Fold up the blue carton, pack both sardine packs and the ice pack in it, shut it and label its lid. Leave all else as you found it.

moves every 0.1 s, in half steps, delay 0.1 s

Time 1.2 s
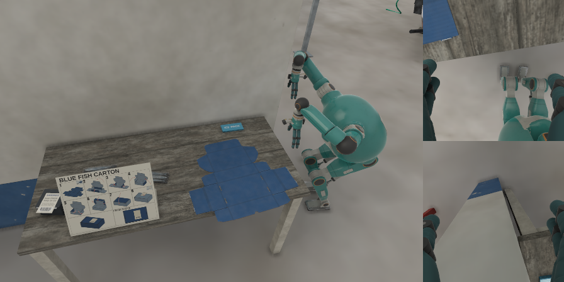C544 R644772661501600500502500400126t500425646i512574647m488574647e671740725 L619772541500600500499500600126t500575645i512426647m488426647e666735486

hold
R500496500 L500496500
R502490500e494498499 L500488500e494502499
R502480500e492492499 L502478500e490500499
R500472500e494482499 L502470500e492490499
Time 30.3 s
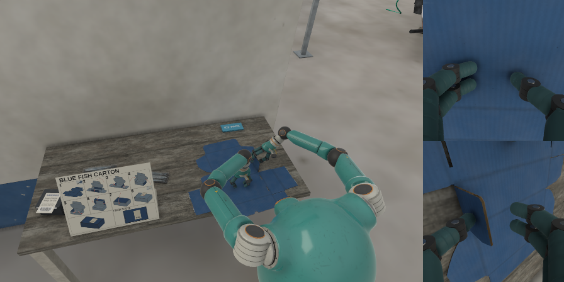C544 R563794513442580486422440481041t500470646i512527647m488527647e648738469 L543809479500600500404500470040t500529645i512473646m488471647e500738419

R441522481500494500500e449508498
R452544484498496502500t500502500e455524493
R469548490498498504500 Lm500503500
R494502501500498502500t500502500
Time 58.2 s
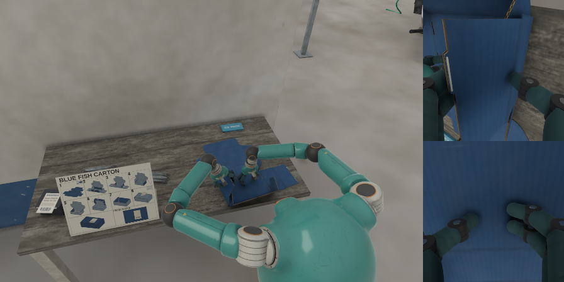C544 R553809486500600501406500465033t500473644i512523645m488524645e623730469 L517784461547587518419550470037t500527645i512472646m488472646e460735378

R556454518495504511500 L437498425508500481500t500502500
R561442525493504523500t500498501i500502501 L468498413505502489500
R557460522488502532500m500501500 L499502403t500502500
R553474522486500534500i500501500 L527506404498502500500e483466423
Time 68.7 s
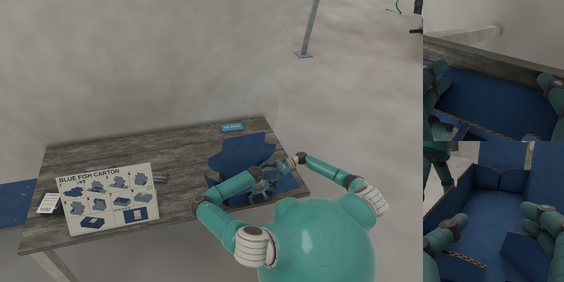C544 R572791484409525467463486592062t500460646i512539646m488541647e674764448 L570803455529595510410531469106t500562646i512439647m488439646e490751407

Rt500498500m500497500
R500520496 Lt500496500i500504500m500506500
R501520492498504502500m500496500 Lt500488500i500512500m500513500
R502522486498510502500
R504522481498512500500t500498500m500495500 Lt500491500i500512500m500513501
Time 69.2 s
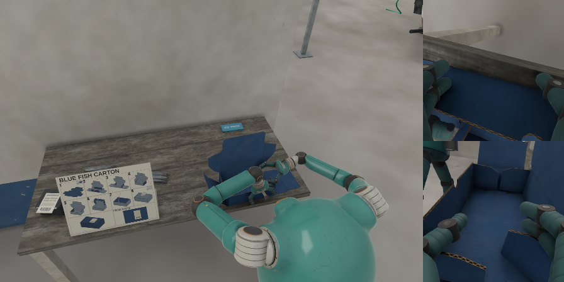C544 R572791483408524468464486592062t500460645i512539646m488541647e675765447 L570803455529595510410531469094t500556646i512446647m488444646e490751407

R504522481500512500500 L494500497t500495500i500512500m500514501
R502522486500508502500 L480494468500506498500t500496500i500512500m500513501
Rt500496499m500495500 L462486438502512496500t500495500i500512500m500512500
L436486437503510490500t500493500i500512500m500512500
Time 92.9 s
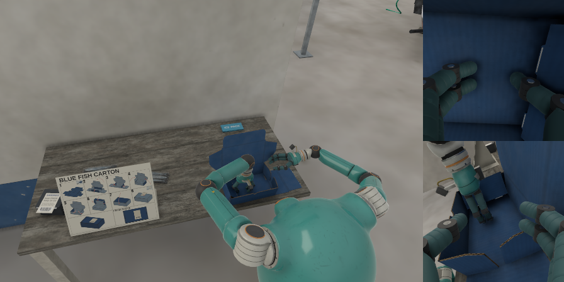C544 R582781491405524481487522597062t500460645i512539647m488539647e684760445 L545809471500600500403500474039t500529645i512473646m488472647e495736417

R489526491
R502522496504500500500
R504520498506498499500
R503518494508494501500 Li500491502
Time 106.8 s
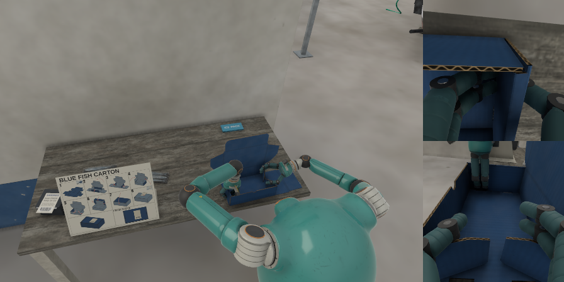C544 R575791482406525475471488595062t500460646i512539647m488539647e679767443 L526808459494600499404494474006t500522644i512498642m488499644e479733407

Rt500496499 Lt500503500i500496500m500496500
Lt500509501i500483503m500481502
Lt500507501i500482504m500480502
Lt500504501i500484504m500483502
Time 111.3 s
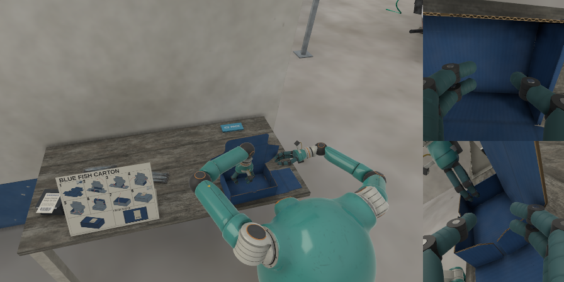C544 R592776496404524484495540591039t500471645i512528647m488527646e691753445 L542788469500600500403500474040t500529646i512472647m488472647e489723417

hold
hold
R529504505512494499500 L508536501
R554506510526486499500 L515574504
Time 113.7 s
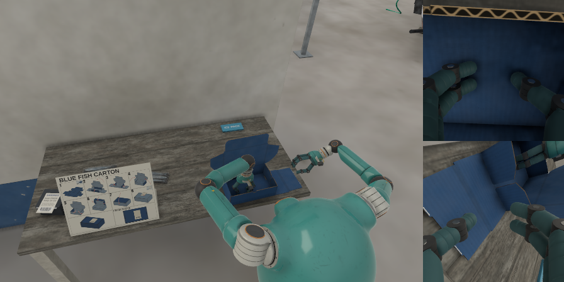C544 R621790496418555482443419513039t500471645i512528647m488527646e697755438 L546809470500600500403500474040t500529645i512472646m488472647e494735417

R522538501534484502500e508508485 Lt500498501
R522552501528488501500
R514536502516492500500 Lm500501500
R504512502 Li500499501
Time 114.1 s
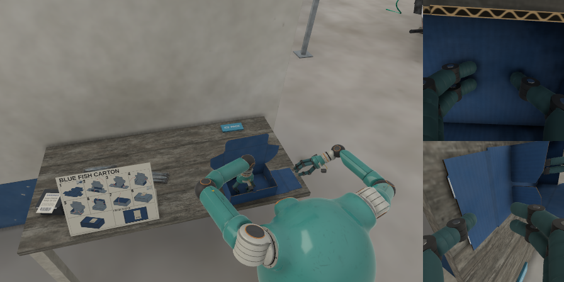C544 R626798496419557486444418490039t500471645i512528647m488527646e698757435 L546809470500600500403500474040t500529646i512472647m488472647e494735417

Lt500498500
hold
Lm500499500
hold
R500502502
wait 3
R500512500 L500516498i500500501
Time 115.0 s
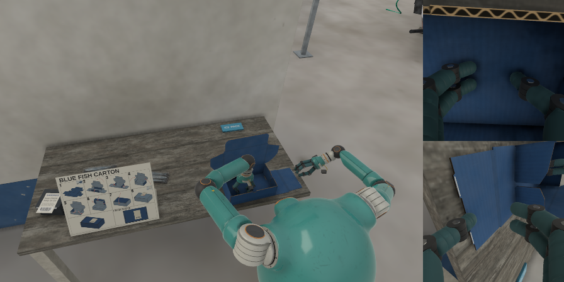C544 R626798496420558486443418490039t500471645i512528647m488527646e698757435 L546809470500600500403500474040t500529646i512472647m488472647e494735417

R500524502 L500518498
R500528502500498500500 L500520498t500499499
R498526502
R490516499
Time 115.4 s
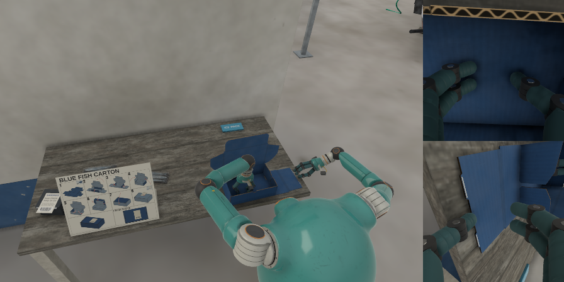C544 R626803496420557485444418489039t500471645i512528647m488527646e696760435 L546809470500600500403500474040t500529645i512473646m488472647e495735417

R484506498
R481504496 Lt500497500
R481500496t500497501 Lt500498500i500501500m500502500
R481490496t500497501 Lt500495499i500504499m500504499
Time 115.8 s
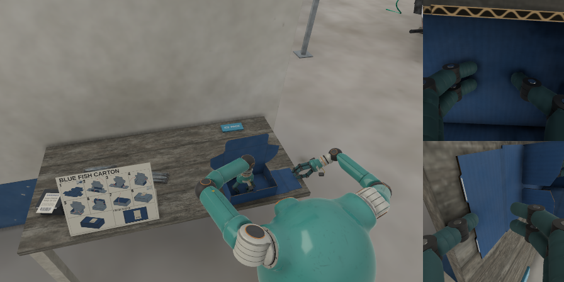C544 R624803496420558485443419489039t500471645i512528647m488527646e696760435 L546809470500600500403500474040t500530645i512473646m488472646e494735417

R483480496t500498501 Lt500491498i500506499m500506499
R483472496 Lm500506499
R481468496498500502500t500505500 Lt500490498i500507499m500506499
R477468497500500496500t500506499 Li500502500m500502500
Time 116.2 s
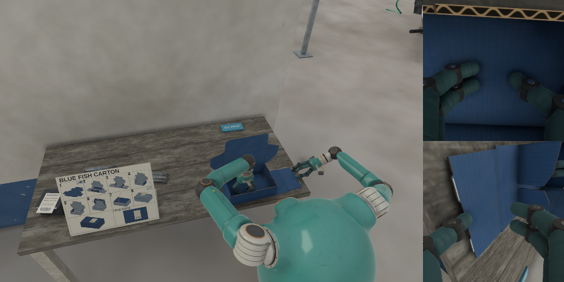C544 R621798495420559485442419489045t500465646i512528647m488527646e697758436 L546809470500600500403500474027t500524643i512479644m488479645e495735417

R473468495503500488500t500507499 Lt500499501i500498501m500498501
R469466494504500481500t500508499 Lt500502502i500496502m500496502
R463470492504500479500t500509499 Lt500503502i500495502m500495502
R459474491503500475500t500509499 Lt500504502i500494502
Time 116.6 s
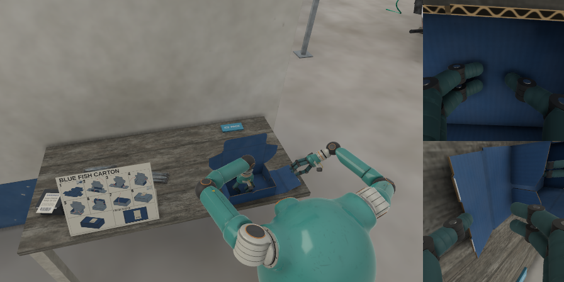C544 R617792494430570487431428487043t500468646i512528647m488527646e698752439 L546809470500600500403500474025t500522643i512480644m488480645e494735417

R455480491503500473500t500509499 Lt500505502m500494502
R452484489505500471500t500508499 Li500494502
R459488491505500475500e478474535
R496494500501500492500e499482510 Lt500505502i500494502
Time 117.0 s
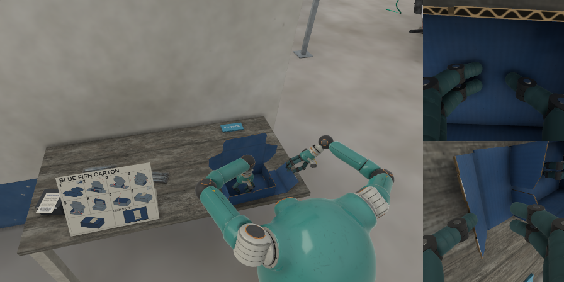C544 R610788492445583490419444485036t500474645i512528647m488527646e695745447 L546809470499600501403500474027t500523644i512479645m488479645e495735417

R538502512499500506500
R556516516497500512500t500497501
R554528516498500514500t500495501
R544542513497500512500t500495501 Lm500494501
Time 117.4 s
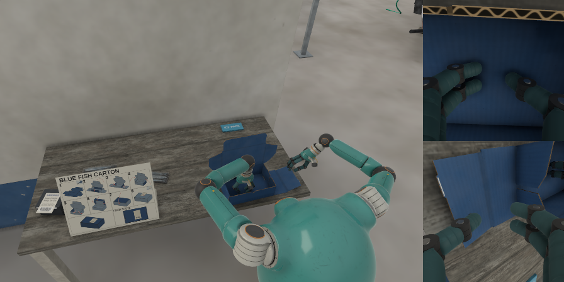C544 R618790494442581489421441485035t500475645i512528647m488527646e699746442 L546809470500600500403500474027t500523644i512478645m488478645e495735417

R533552510497500510500
R517560504
R504560502500500502500t500499500
R498538500
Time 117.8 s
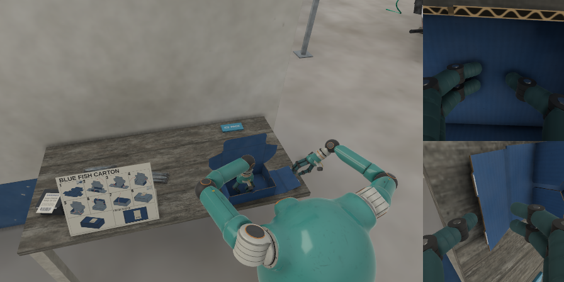C544 R623801496437577488425436486039t500472646i512528647m488527646e698752439 L546809470500600500403500474028t500523644i512478645m488477645e495735417

hold
R500502502
hold
R496500500
R479498496
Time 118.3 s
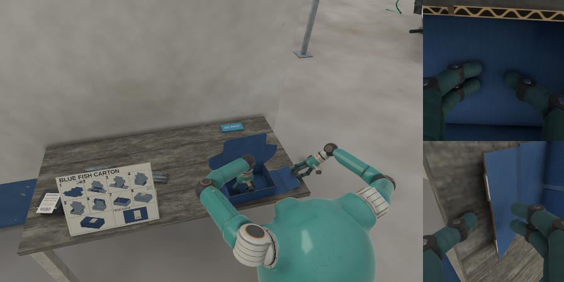C544 R623804496437577488425436486039t500471646i512528647m488527646e698752439 L546809470500600500403500474029t500523644i512478645m488476645e495735417

R461498491
R450498488
R448500488
R450500486500498500500
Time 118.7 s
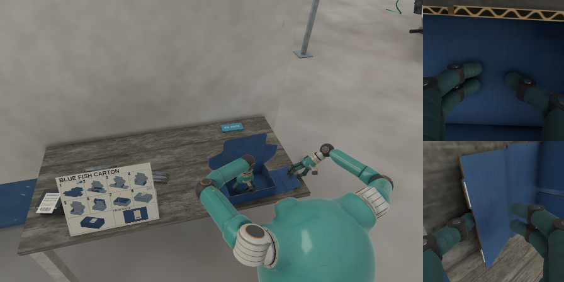C544 R614803493437577488425436486040t500471646i512528647m488527646e695754441 L546809470500600500403500474029t500523644i512478645m488476645e495735417

R452500486500496500500
R450498484500496500500
R452496484500496500500
R460476489500496500500
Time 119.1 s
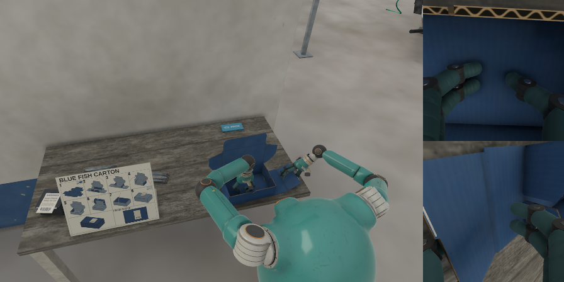C544 R603803489437577487425436484040t500470646i512528647m488527646e691756443 L546809470500600500403500474029t500523644i512478645m488476645e495735417

R469458492498496502500
R469448494498496504500t500502499
R465448492t500504499e490482519
R456452489500498500500t500505499
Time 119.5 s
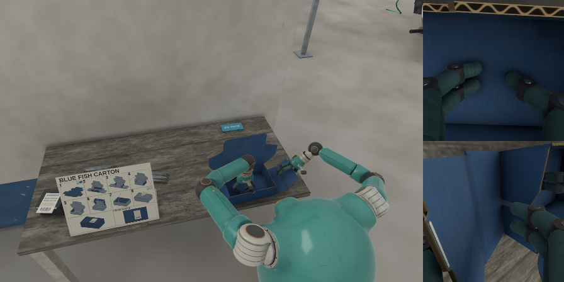C544 R597793487437576485426435482042t500469645i512528647m488527646e689754447 L546809470500600500403500474029t500523644i512478645m488476645e495735417

R452458489500498498500
R448466488501498494500t500504500
R454472489501500494500t500504500
R502468502500502500500
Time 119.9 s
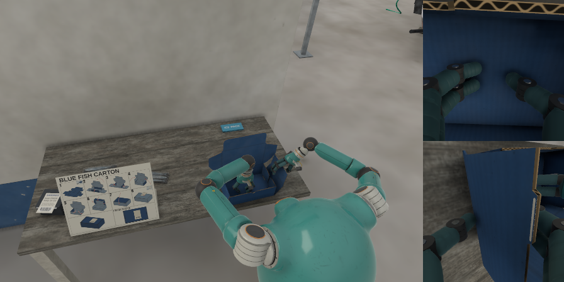C544 R587785484440578485424438481039t500471646i512528647m488527646e683751453 L546809470500600500403500474029t500523644i512478645m488476645e495735417

R554464516497502508500
R583470520495504513500
R589480520496506515500
R591494518497504512500t500500499
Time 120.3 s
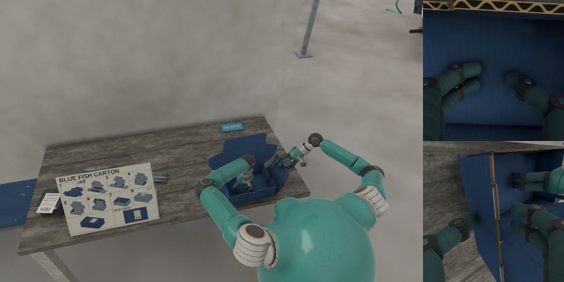C544 R599779487435574485428433484037t500473645i512528647m488527646e694747446 L546809470500600500403500474029t500523644i512478645m488476645e495735417

R591506518497504512500t500498500
R588520516497504510500
R582534513499504508500
R563556507498502504500
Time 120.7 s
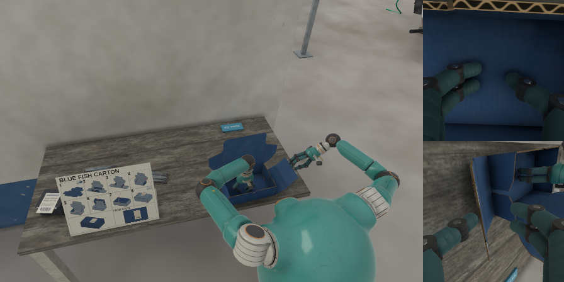C544 R618780491428568486433427487038t500472645i512528647m488527646e703747437 L546809470500600500403500474029t500523644i512478645m488476645e495735417

R536572500t500499500
R490564487500496500500
R451542478500494500500
R436518471500494502500e483516508
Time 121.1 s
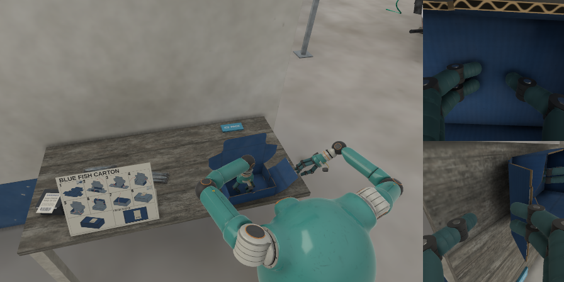C544 R620794488427566485435425486039t500471645i512528646m488527646e701754434 L546809470500600500403500474029t500523644i512478645m488476645e495735417

R438502471498494504500
R439496475497494510500
R437496481496494515500
R438494485496496517500
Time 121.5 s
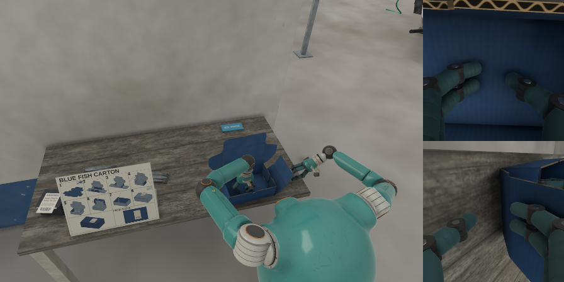C544 R608794483424562481440422485039t500471645i512528646m488527646e697758435 L546809470500600500403500474029t500523644i512478645m488476645e495735417

R436494485496496517500
R434492484495496513500
R436490483497498508500
R438486483
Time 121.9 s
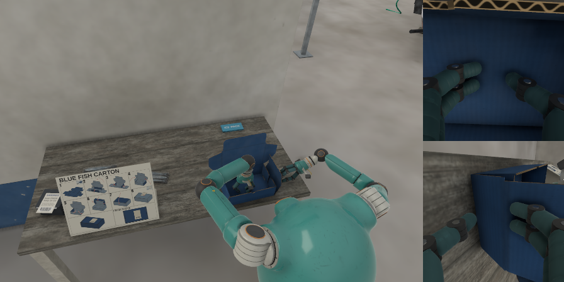C544 R595791479418553477449415486039t500471645i512527646m488527646e690764437 L546809470500600500403500474029t500523644i512478645m488476645e495735417

R442484485
R457490491504500483500i500502501
R473502495510500465500m500502501
R484506498513500456500
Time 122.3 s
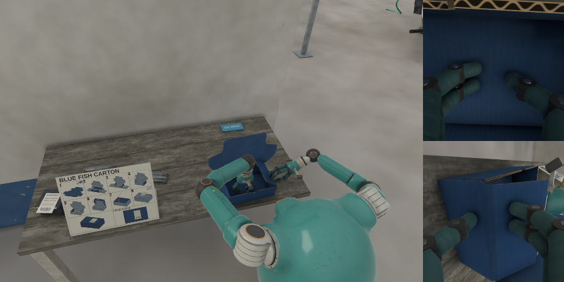C544 R584789476422559478443419484039t500471645i512528646m488527646e686761443 L546809470500600500403500474029t500523644i512478645m488476645e495735417

R486510498513500454500m500502501
R486512498513500452500
R486516498513502454500
R488524497513502454500
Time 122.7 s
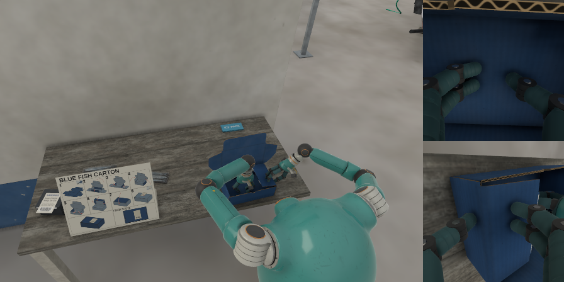C544 R582791476446583485420444477041t500471645i512529647m488528647e678753454 L546809470500600500403500474029t500523644i512478645m488476645e495735417

R490536499511500456500
R494548501508500467500
R498556500505500477500
R502542500503500488500t500502500i500499500
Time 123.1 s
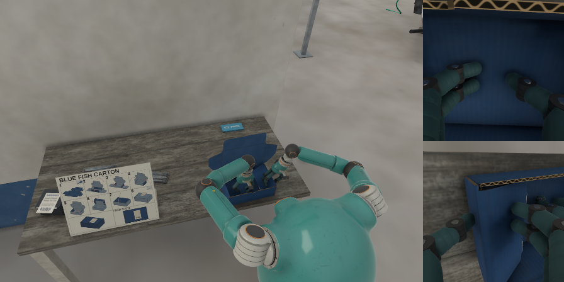C544 R581799475470595492409469474042t500470645i512529647m488529647e668752459 L546809470500600500403500474029t500523644i512478645m488476645e495735417

Rm500499500
hold
Rt500502501
Ri500490500m500490500
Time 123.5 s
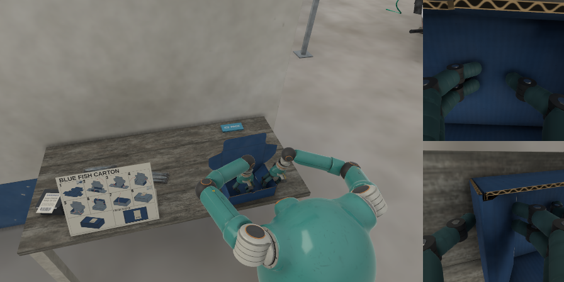C544 R581802475473596493408472474041t500471646i512529647m488529647e668753459 L546809470500600500403500474029t500523644i512478645m488476645e495735417

Ri500492502m500492502
hold
Rt500502499i500497501m500497501
hold
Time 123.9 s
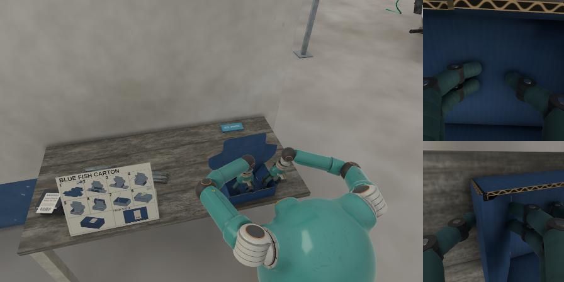C544 R581802475473596493408472474035t500471646i512524649m488524649e668753459 L546809470500600500403500474029t500523644i512478645m488476645e495735417

hold
hold
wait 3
Rt500509497i500486495m500486495
Rt500519494i500479492m500479492
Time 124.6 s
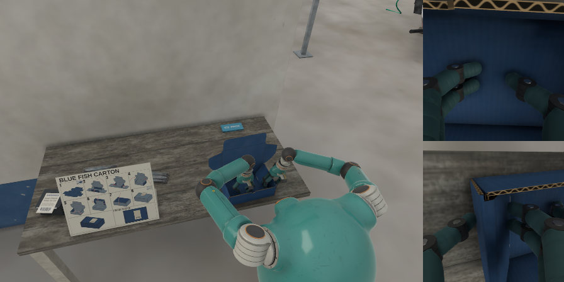C544 R581802475473596493408472474033t500472645i512522649m488522649e668753459 L546809470500600500403500474029t500523644i512478645m488476645e495735417

Rt500526490i500475490m500475490
R496500500500500500500i500484493m500484493
R496498500498500502500t500524490i500487495m500487495
R496498500497500508500
